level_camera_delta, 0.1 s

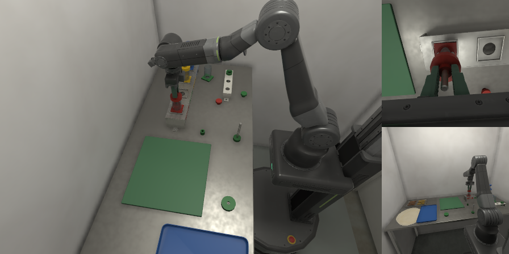R -80 649 706, 1 100 0, 17 0 99, 19. Base. Camera 824, -2 78 62, 100 2 0

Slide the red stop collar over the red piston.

R500500500500500500518 B500500500
